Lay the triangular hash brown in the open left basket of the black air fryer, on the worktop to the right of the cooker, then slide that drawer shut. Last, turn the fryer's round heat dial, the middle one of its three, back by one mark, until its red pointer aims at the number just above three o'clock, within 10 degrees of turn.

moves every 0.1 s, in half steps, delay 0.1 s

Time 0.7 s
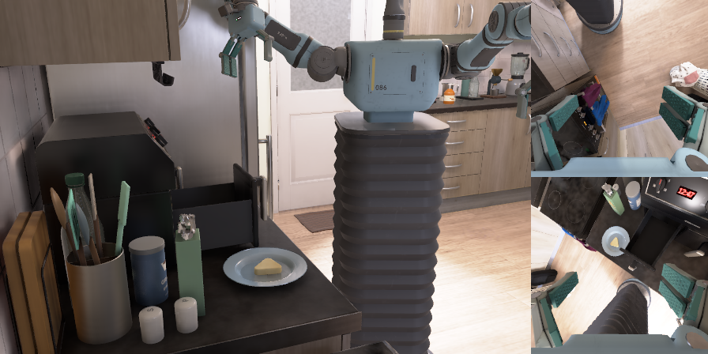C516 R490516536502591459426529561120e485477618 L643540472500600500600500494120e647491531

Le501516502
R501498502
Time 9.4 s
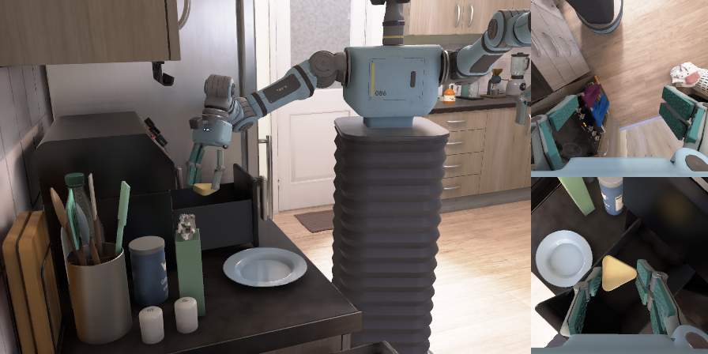C516 R461579515481592467413500549055e481551588 L643542472500600500600500494120e647495531

R490502513500510500500
R496500505
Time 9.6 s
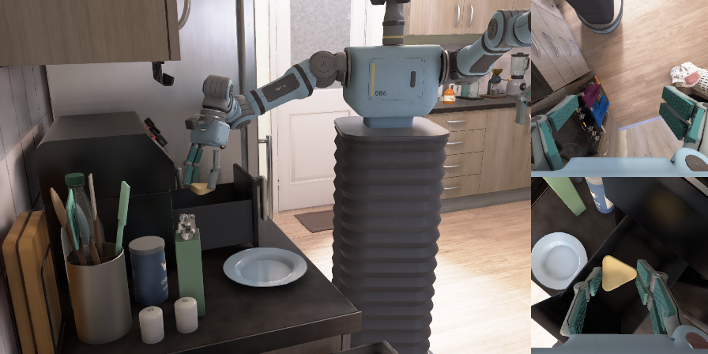C516 R460580517480593468416500555055e480549591 L643542473500600500600500494120e647495531

hold
hold
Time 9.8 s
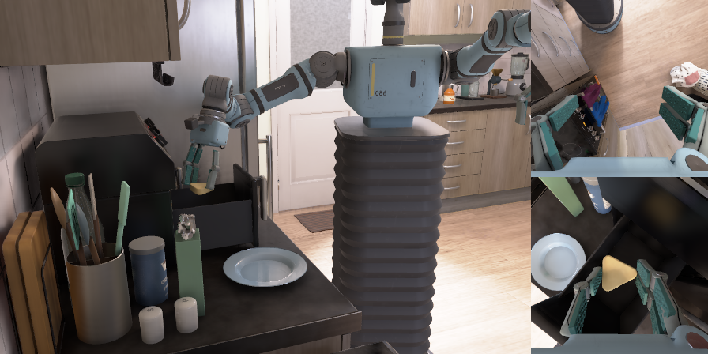C516 R459580518479593468417500555055e479549592 L643542472500600500600500494120e647495531

hold
R500508500e500510497 L500508500e500508500
R500522500e500524497 L500522500e500522500
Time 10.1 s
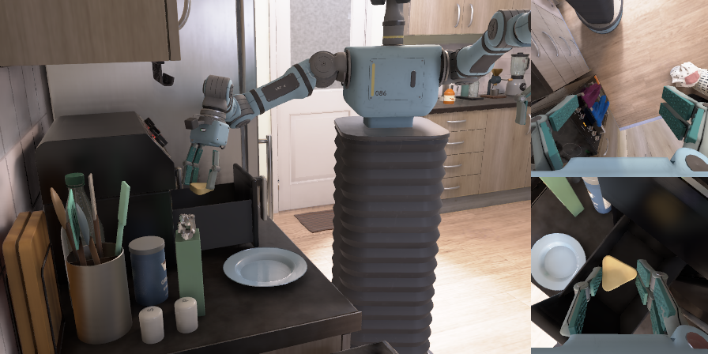C516 R459580518479593468417500555055e479549592 L643542472500600500600500494120e647495531

R501536502e502538499 L501536502e500534500
R500546500e500544500 L501546502e501542502
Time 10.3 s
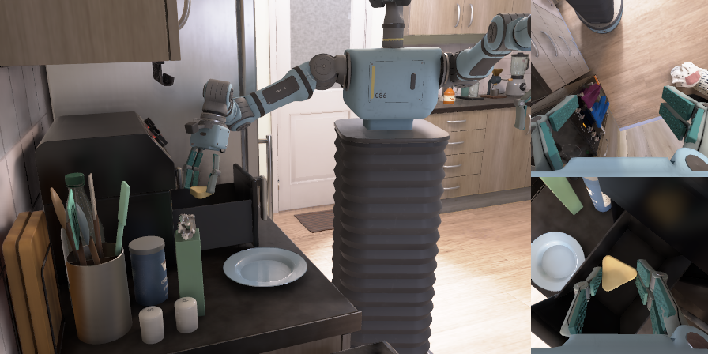C516 R459583518479593468416500555055e479551591 L643545472500600500600500494120e647497531

R498552501e500550500 L500554500e500548500
R500548500e500546500 L500550500e500548500
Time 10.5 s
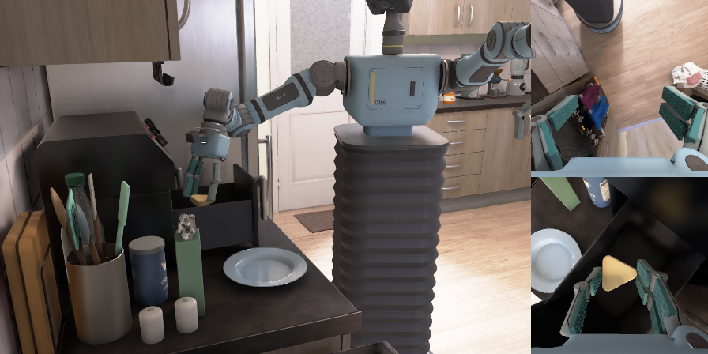C516 R459589518479593468416500555055e479556592 L643551472500600500600500494120e647502531

R501544502e502546499 L500546503e500546500
R501544502e502546499 L500544503e500546500
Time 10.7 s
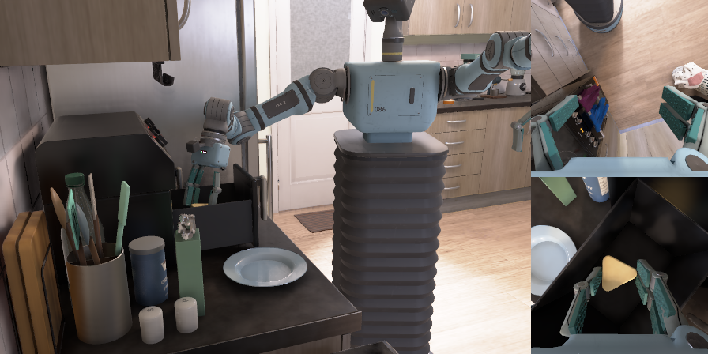C516 R459595518479593469416500555055e479561592 L643557472500600500600500494120e647507531

R500544500e502546499 L501544502e500546500
R500542500e500544497 L501544502e500544500
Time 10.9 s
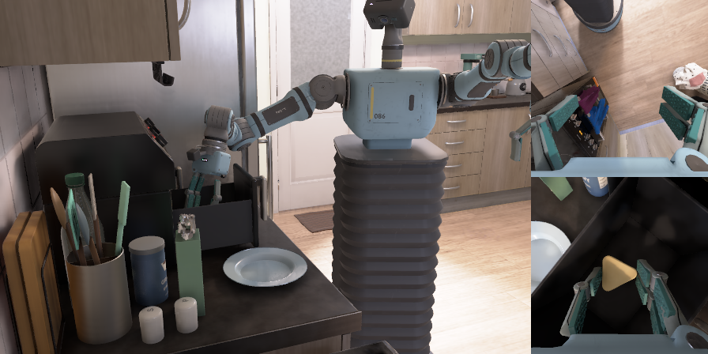C516 R459600518479593469417500555055e479566592 L643562472500600500600500494120e647512531

R500544500e502544499 L501544502e500544500
R501536502e500542497 L501536502e501540502
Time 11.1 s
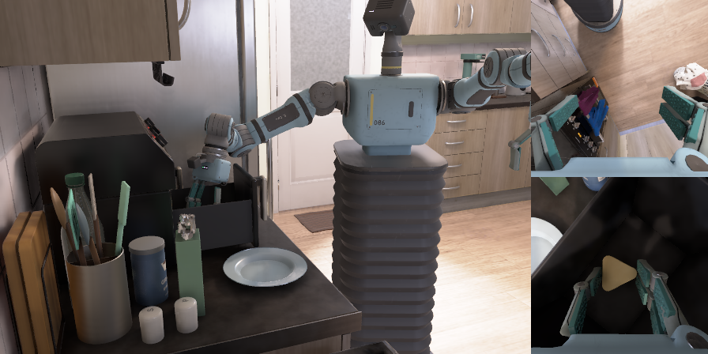C516 R459605518479593468416500555055e479571592 L643567472500600500600500494120e647517531

R501520502e499530496 L500522500e500534500
hold
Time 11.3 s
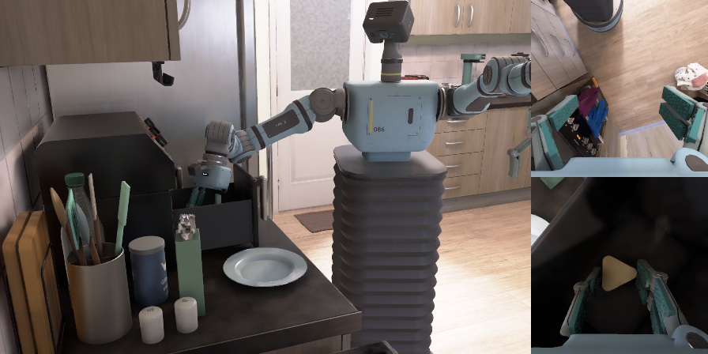C516 R459608518479593468417500555055e479576592 L643570472500600500600500494120e647522532

R500500500
L501500502
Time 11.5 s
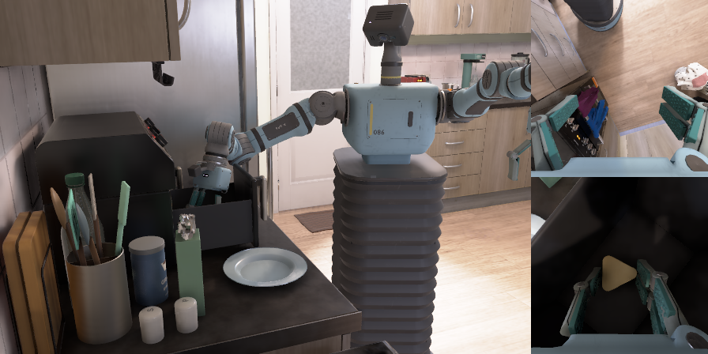C516 R459608518479593468417500555055e479578591 L643570472500600500600500494120e647524531

hold
hold
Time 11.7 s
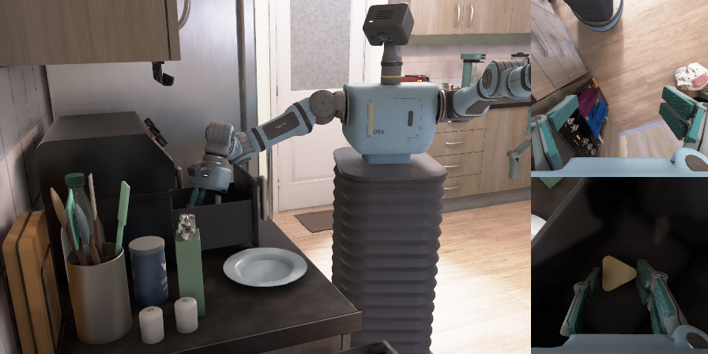C516 R459609518479593468416500555055e479577591 L643571472500600500600500494120e647524531

R501508502
R501512502502500499500
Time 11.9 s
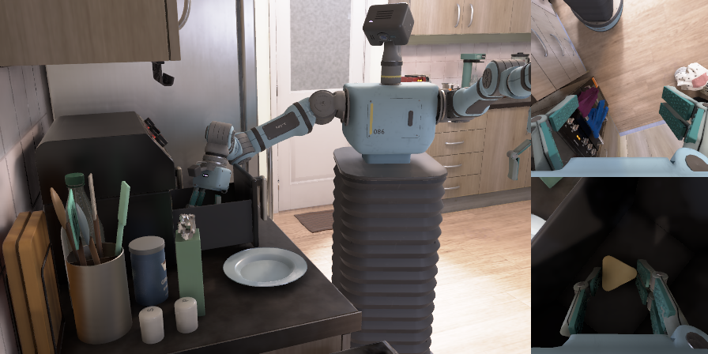C516 R459609518479593468416500555055e479577591 L643571472500600500600500494120e647524531

R501512502
R500510500
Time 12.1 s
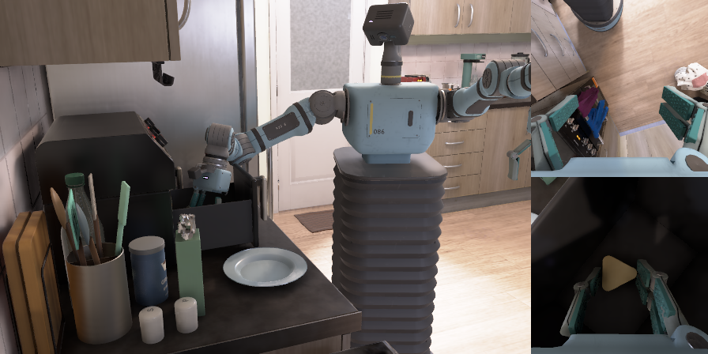C516 R459610518480593469416500555055e479578592 L643571472500600500600500494120e647524531

hold
hold
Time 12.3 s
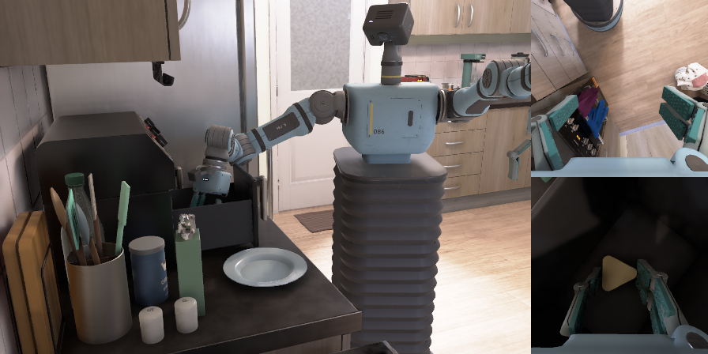C516 R459611518480593469416500555055e480578592 L643571472500600500600500494120e647524531

R500502500500500500517
hold
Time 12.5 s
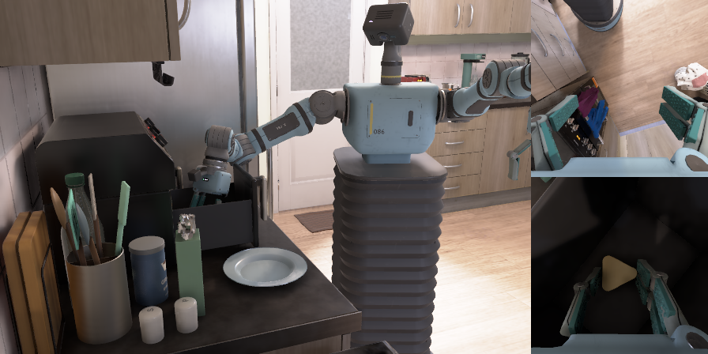C516 R459611518480593469416500555055e480578592 L643571472500600500600500494120e647524531

hold
hold
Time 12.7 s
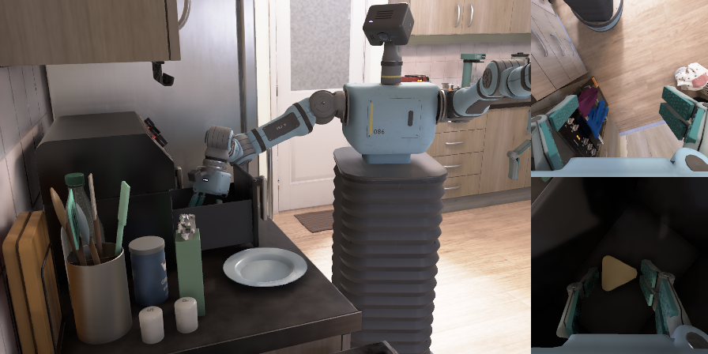C516 R459612518480593469416500555072e480579592 L643571472500600500600500494120e647524531

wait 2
R501484502
R501466502498502501491
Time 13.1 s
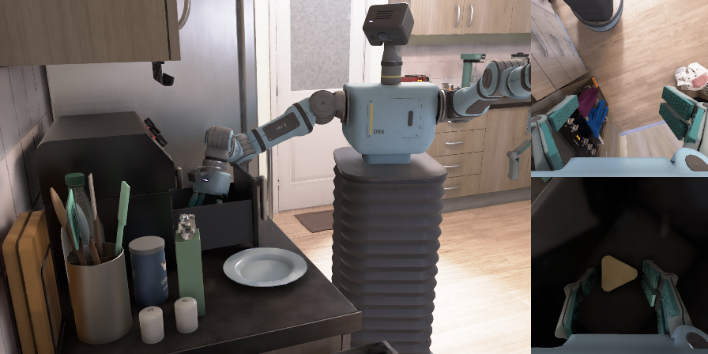C516 R459612518480593469416500555072e480579592 L643571472500600500600500494120e647524531

R505442504
R514424505499500498471
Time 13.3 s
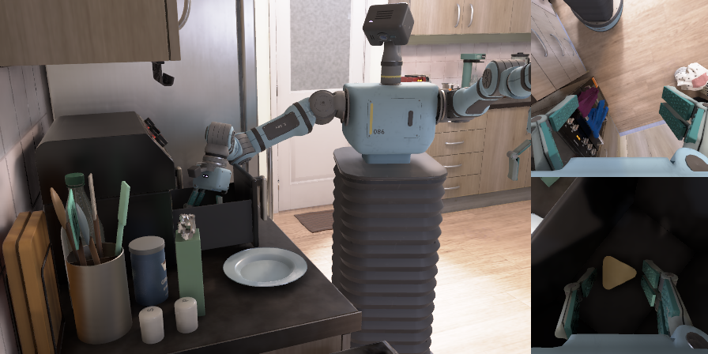C516 R459608518479593469417500556071e479577591 L643571472500600500600500494120e647524531

R524408509494504495500
R531400511488508491465
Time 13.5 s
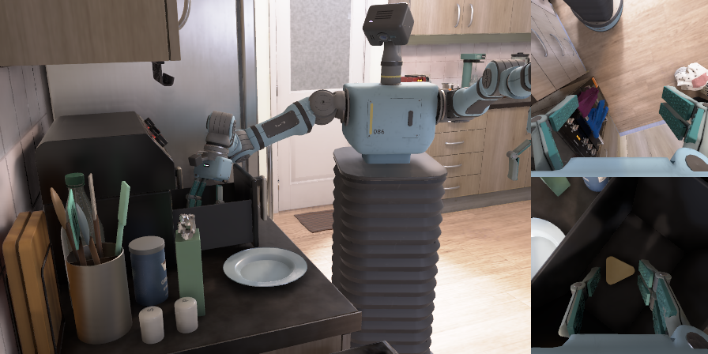C516 R460600519479592468417501556055e478574590 L643571472500600500600500494120e647524531

R540400513485510487500
R545402513482512483467
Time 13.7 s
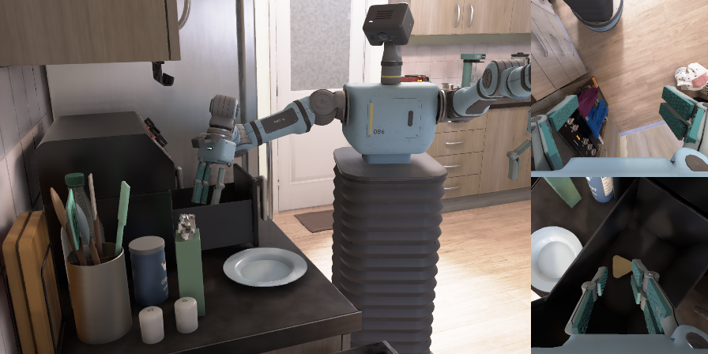C516 R464589520481592465419505558033e477570590 L643571472500600500600500494120e647524531

R551406514479516483500
R557412515477518480500
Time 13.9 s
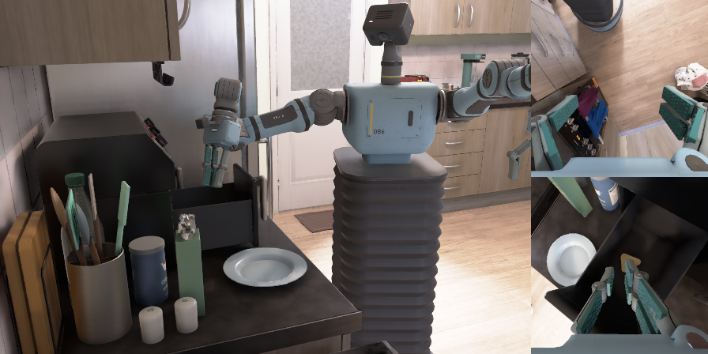C516 R469578521484590459422513561012e475565591 L643571473500600500600500494120e647524531

R561426511477520477500
R564446509479520479500
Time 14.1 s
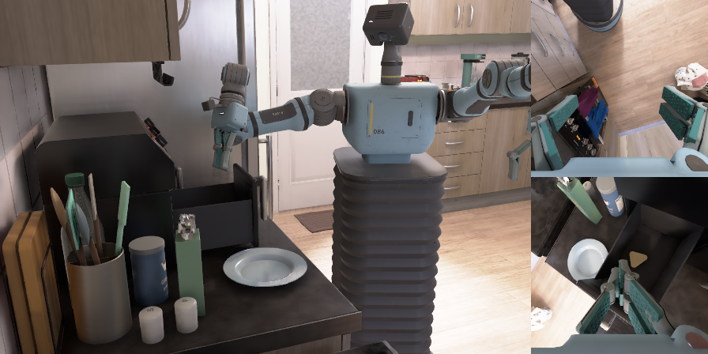C516 R475568523486587453428524565000e474561592 L643571472500600500600500494120e647524531

R572480503483524478500
R575514496489526476500
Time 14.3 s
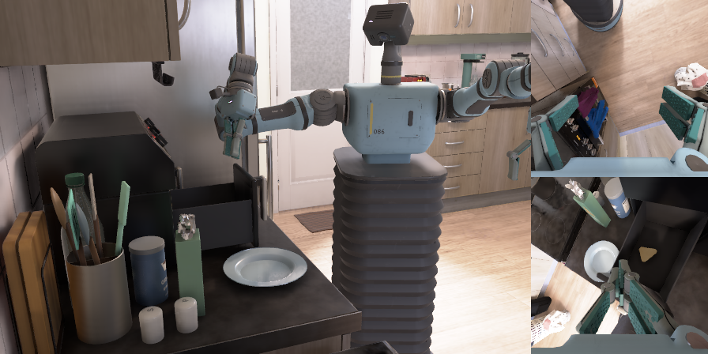C516 R481562524488584447435534568000e474559592 L643571473500600500600500494120e647524531

R570550489496524478500
R559576488503518480500
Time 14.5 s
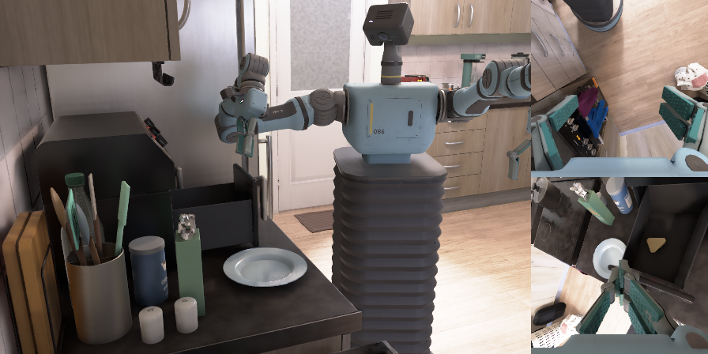C516 R490563524489582444446542573000e475560591 L643571473500600500600500494120e647524531

R546580490505514484500
R531566494504510489500
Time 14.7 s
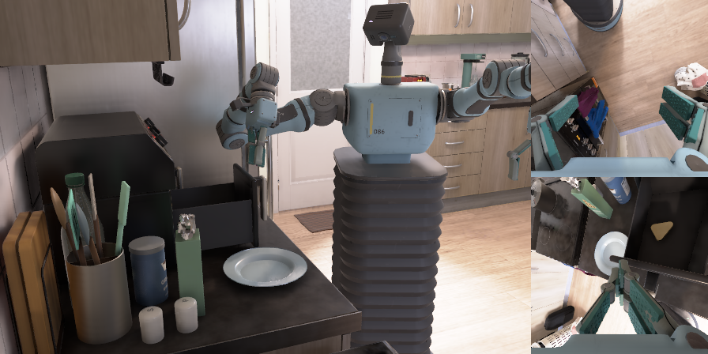C516 R496571523490583445454545576000e476565589 L643571472500600500600500494120e647524531

R519544498504504492500
R513526500504502495500
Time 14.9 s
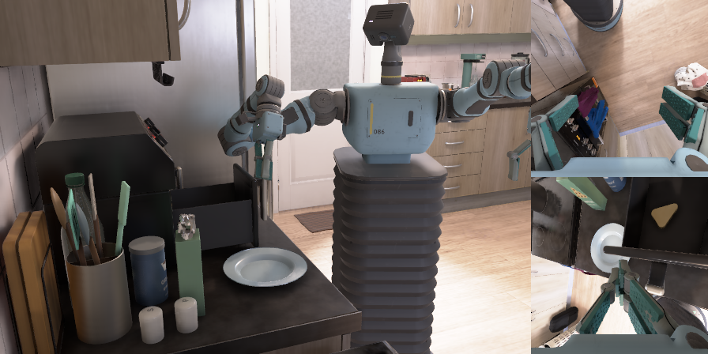C516 R499579522491584447459546579000e477570589 L643571472500600500600500494120e647524531

R506512501
hold
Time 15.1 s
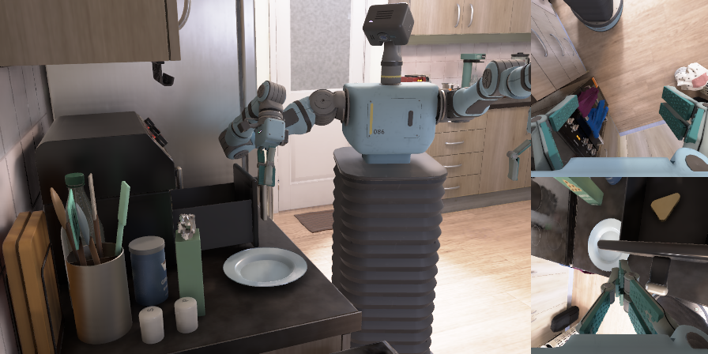C516 R501582522492585448461546580000e478572589 L643571472500600500600500494120e647524531

hold
hold
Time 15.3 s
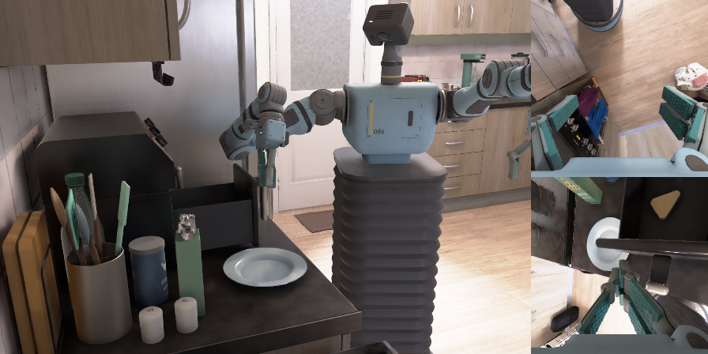C516 R501582522492585448461546580000e478573589 L643571472500600500600500494120e647524531

R490500497500502500500
R477500493500504500500
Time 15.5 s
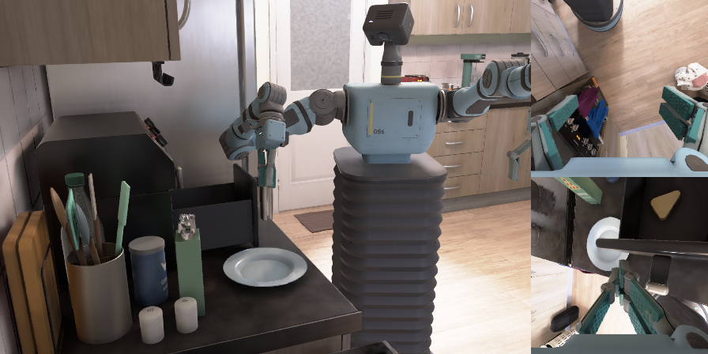C516 R500582522492585448461546580000e478572588 L643571472500600500600500494120e647524531

R466500488501506502500
R458500484500508503500
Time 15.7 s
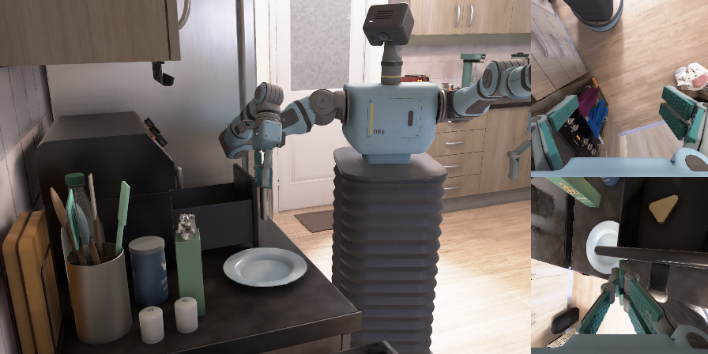C516 R498582521492585448462545581000e478572589 L643571472500600500600500494120e647524531

R444500480500510503500
R435500477501510504500
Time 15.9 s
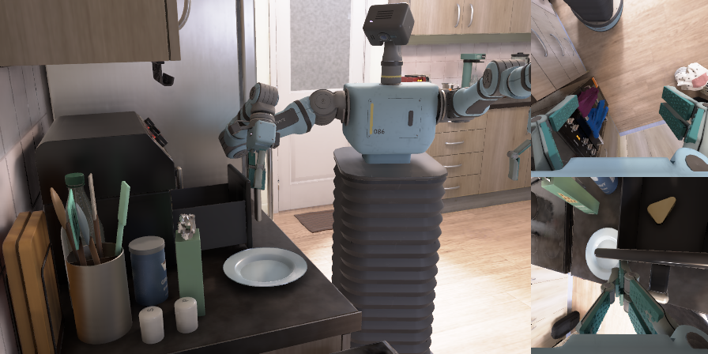C516 R493583519489585449465545582000e477571590 L643571473500600500600500494120e647524531

R428500475499510506500
R428500475498510507500
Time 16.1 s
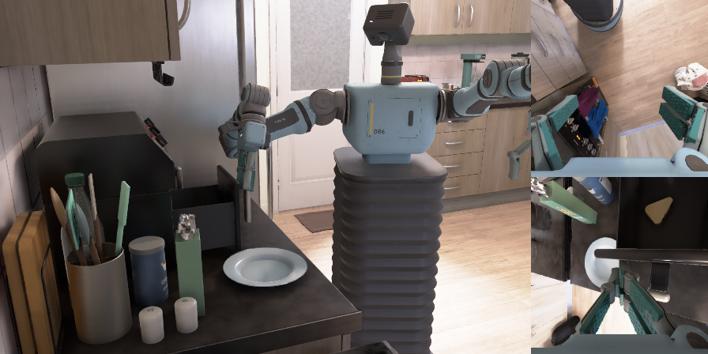C516 R485583516487585450467544584000e478571589 L643571473500600500600500494120e647524531

R431500475498510507500
R431500475498508507500
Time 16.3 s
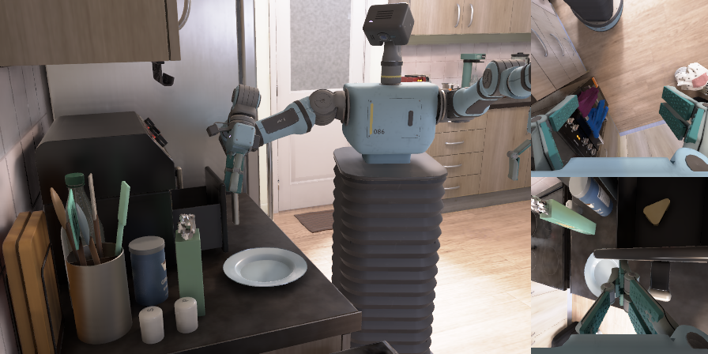C516 R478583513484585450469544584000e478571588 L643571472500600500600500494120e647524531

R431500475499508508500
R431500475497506510500
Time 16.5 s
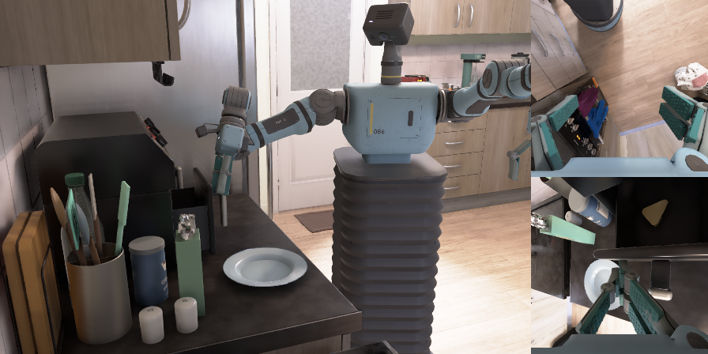C516 R470583511481585450470543585000e479572586 L643571472500600500600500494120e647524531

R443500481498506507500
R455500484496506505500
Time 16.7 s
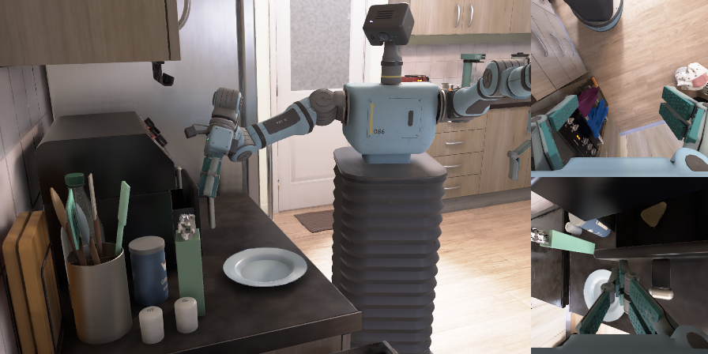C516 R463583508478584450471543585000e480572584 L643571472500600500600500494120e647524532

R465500487496504505500
R472498489496502505500
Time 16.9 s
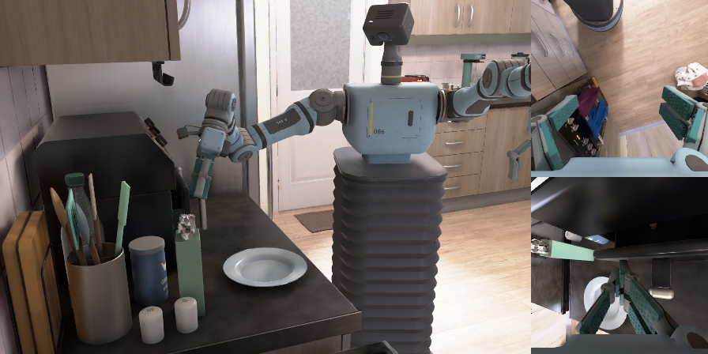C516 R459583506477583450472544586000e480572582 L643571472500600500600500494120e647524532

R476498491498502504500
R481500495500502503500
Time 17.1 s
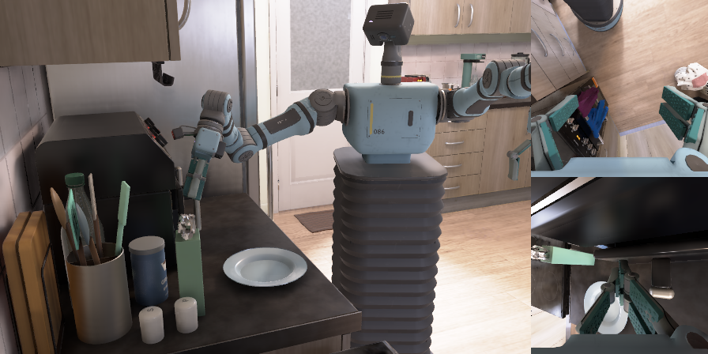C516 R455583505475583449472544585000e481572581 L643571472500600500600500494120e647524532

R488500497500502503500
hold
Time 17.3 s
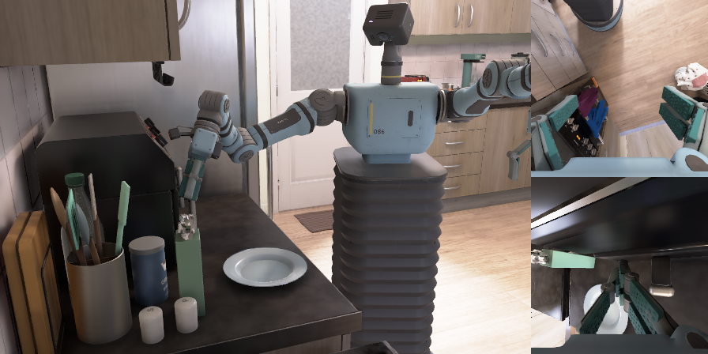C516 R453583505474583450472543586000e481572580 L643571472500600500600500494120e647524531

hold
hold
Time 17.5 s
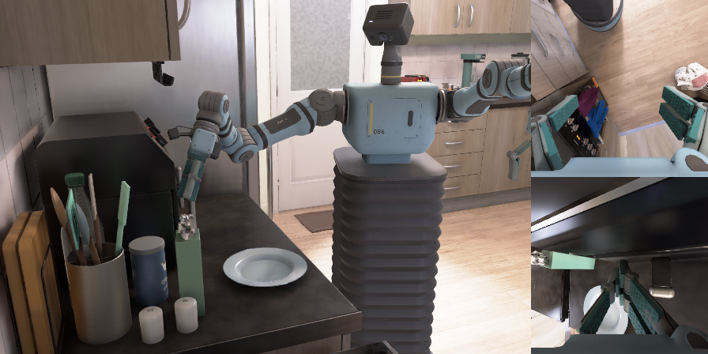C516 R453583505474582450472544586000e481572580 L643571472500600500600500494120e647524531

hold
R508486504501498504500
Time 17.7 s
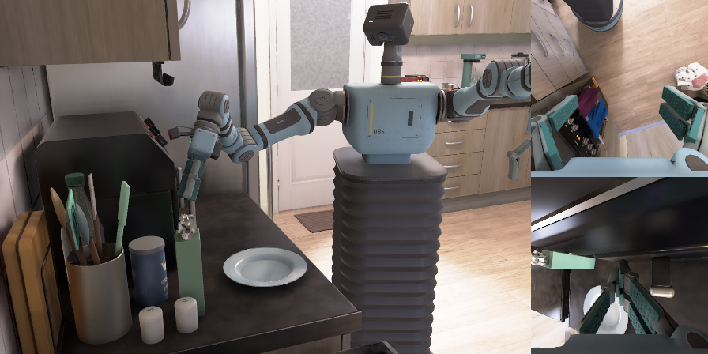C516 R453583505474582450472544586000e481572580 L643571472500600500600500494120e647524531

R514472509500498510520
R521450521501496517500
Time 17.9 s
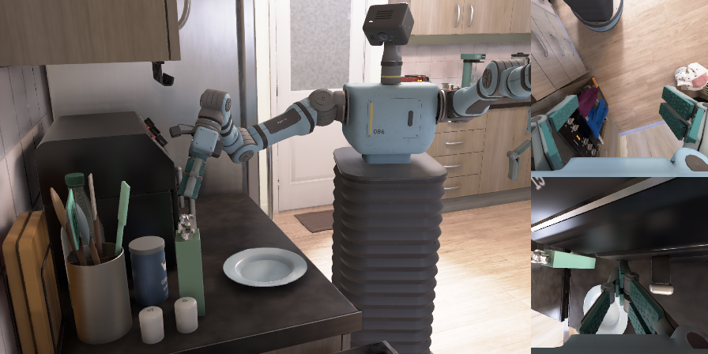C516 R454581505472582449470543585000e481572580 L643571472500600500600500494120e647524531

R526434531500494523528
R517430539502492529500
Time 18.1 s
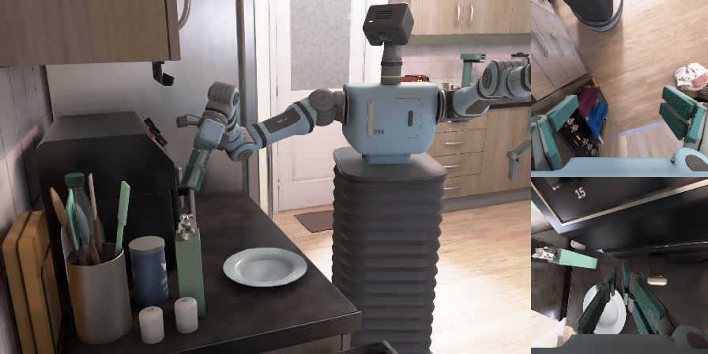C516 R457575508467579449466540585017e480571581 L643571472500600500600500494120e647524531

R502434546505490534500
R489440551509490536500
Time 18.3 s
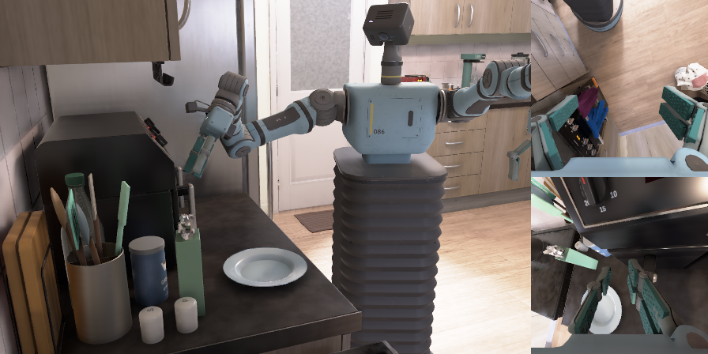C516 R458568512459575448459535584028e479569582 L643571472500600500600500494120e647524531

R480450550511492534500
R476454551511494534500
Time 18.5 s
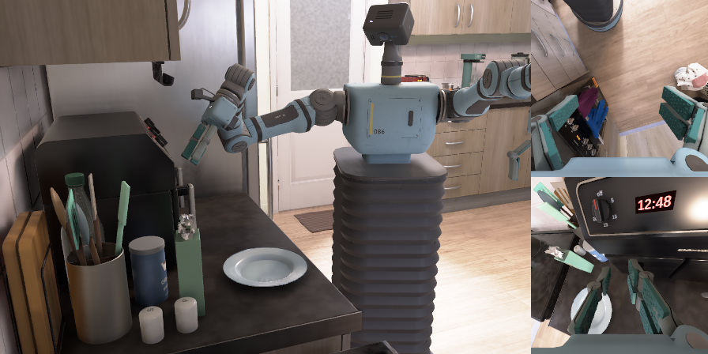C516 R457561518451571449452527584028e477566586 L643571473500600500600500494120e647524531

R476458551513494533500
R480464546513496528500
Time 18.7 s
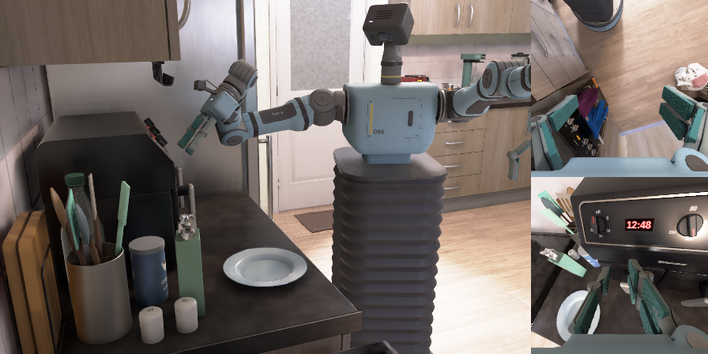C516 R454557523443566451447517583028e475562591 L643571472500600500600500494120e647524531

R482470536513498520500
R488480524511498514500
